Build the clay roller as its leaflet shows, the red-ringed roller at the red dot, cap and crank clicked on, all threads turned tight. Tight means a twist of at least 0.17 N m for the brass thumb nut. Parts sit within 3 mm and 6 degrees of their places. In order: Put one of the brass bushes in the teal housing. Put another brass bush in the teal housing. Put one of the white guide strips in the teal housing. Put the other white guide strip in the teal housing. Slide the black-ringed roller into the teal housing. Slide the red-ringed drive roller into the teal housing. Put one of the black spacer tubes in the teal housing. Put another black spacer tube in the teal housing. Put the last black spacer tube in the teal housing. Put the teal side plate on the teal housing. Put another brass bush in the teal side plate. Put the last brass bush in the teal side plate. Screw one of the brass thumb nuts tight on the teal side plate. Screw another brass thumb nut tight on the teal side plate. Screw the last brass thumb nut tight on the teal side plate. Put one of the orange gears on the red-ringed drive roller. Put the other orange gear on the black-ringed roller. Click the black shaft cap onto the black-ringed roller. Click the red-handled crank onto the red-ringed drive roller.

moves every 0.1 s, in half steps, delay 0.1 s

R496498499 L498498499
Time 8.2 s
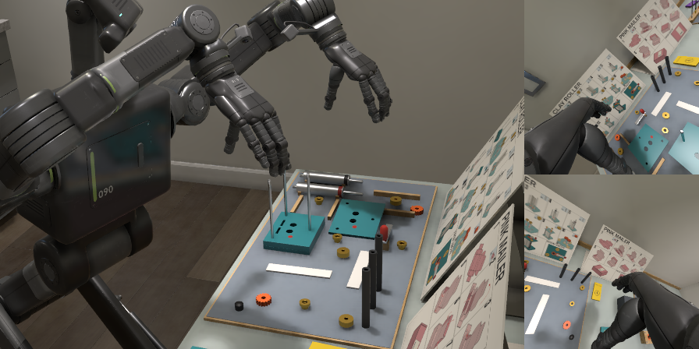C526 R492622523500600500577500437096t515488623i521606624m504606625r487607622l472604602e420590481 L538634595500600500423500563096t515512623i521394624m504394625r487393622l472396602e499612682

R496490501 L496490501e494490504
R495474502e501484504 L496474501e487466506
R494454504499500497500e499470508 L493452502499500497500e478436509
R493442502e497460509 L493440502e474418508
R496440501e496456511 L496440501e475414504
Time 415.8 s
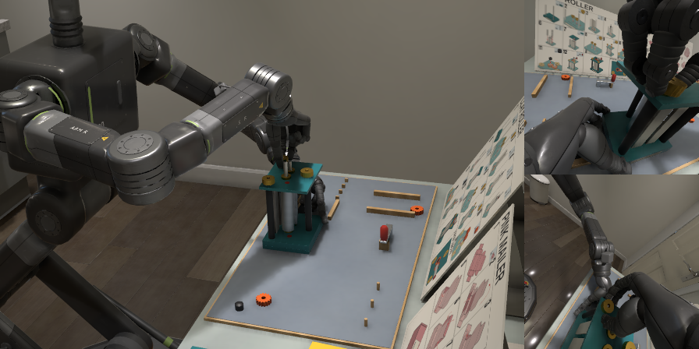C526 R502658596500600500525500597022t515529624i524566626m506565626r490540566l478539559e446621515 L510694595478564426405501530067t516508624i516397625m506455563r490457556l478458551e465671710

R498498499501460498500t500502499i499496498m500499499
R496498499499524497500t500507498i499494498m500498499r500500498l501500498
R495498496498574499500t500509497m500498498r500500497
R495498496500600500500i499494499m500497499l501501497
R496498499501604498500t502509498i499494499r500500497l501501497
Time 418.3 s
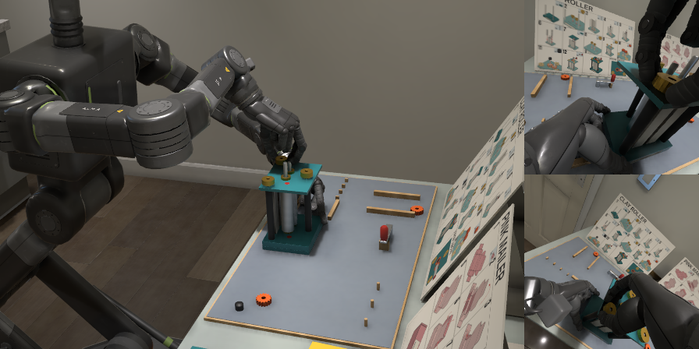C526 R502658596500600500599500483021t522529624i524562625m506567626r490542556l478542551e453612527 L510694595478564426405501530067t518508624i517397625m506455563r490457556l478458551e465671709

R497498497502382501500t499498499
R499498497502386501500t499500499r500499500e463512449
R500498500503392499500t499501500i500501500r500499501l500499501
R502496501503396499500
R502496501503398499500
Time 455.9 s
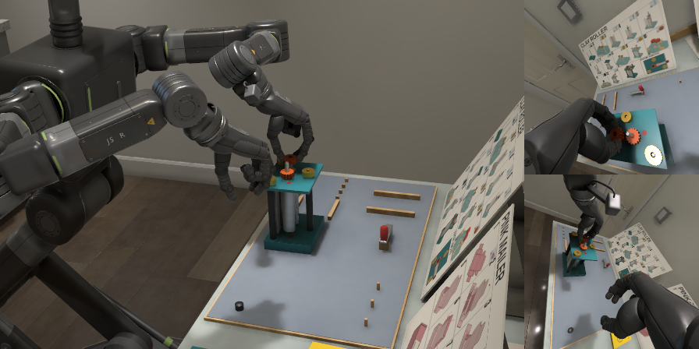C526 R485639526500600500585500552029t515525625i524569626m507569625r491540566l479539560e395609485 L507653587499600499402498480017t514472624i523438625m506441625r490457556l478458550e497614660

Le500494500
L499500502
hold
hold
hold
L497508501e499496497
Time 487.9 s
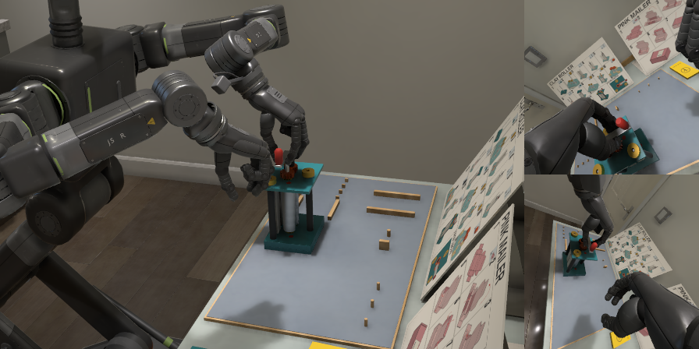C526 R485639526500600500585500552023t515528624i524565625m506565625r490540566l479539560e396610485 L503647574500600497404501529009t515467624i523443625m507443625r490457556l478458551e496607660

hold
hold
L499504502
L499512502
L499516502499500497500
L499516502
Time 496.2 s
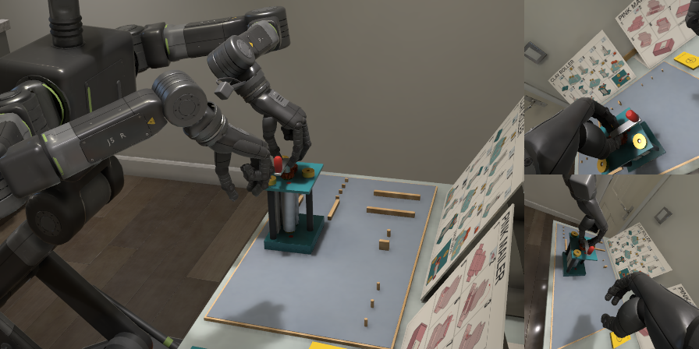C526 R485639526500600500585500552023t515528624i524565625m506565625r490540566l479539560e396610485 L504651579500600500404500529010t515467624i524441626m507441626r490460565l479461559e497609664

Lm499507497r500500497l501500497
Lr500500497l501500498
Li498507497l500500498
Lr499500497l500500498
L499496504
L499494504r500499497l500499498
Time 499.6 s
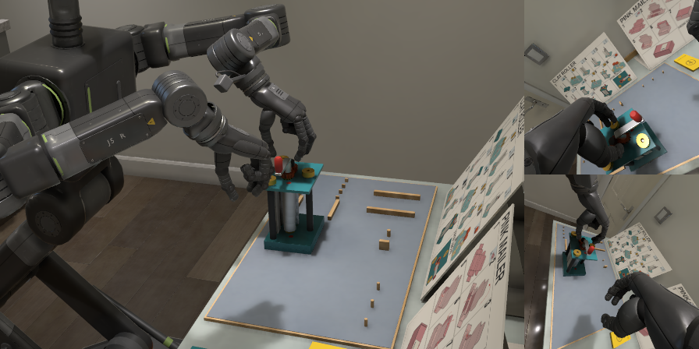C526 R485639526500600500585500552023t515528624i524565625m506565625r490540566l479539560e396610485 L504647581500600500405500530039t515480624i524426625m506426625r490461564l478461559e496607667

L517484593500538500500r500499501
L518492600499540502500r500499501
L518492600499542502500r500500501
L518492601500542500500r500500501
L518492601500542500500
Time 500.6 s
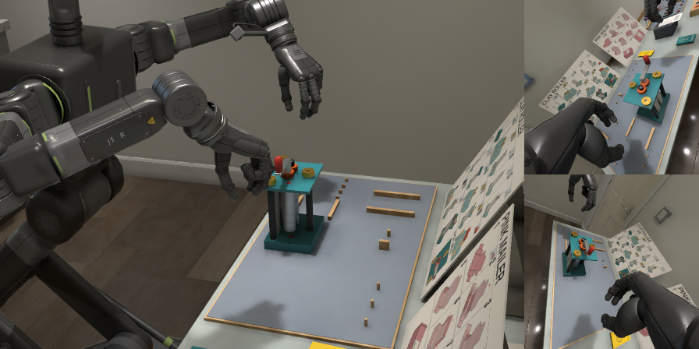C526 R485639526500600500585500552023t515528624i524565625m506565625r490540566l479539560e396609485 L512642624500600499440500580040t515481624i524426625m506426625r490460566l478461559e482613718

L514494581500534500500e460514548
L511492559500524500500e473502529
L505496534502516501500
L501498515
hold
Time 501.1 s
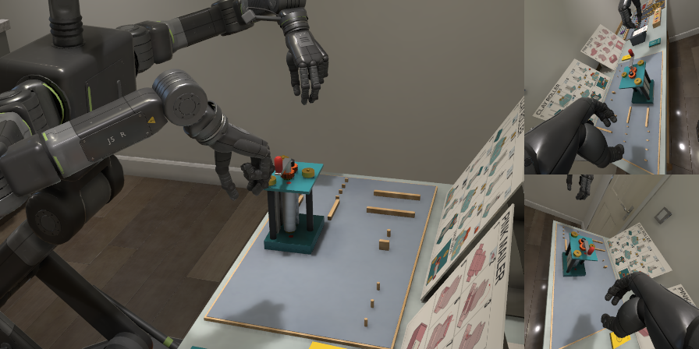C526 R485639526500600500585500552023t515528624i524565625m506565625r490540566l479539560e396610485 L515641641499600499462500592040t515481624i524426625m506426625r490460566l478461559e473616729

hold
hold
hold
hold
hold
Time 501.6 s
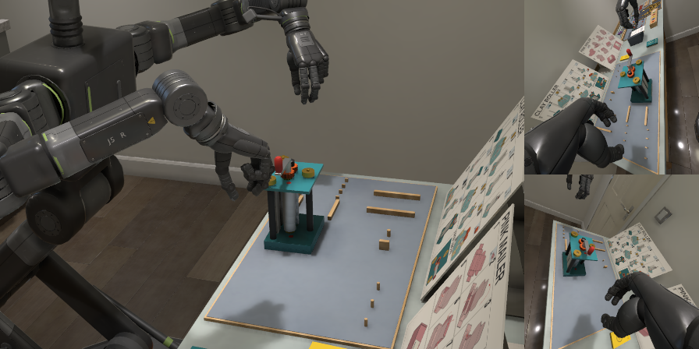C526 R485639526500600500585500552023t515528624i524565625m506565625r490540566l479539560e396610485 L515641641499600500463500593040t515481624i524426625m506426625r490460566l478461559e473616729

hold
hold
hold
hold
hold
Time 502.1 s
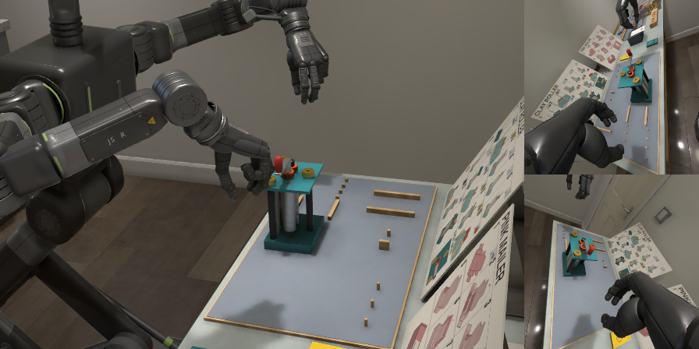C526 R485639526500600500585500552023t515528624i524565625m506565625r490540566l479539560e396610485 L515641641499600500463500593040t515481624i524426625m506426625r490460566l478461559e473616729

done
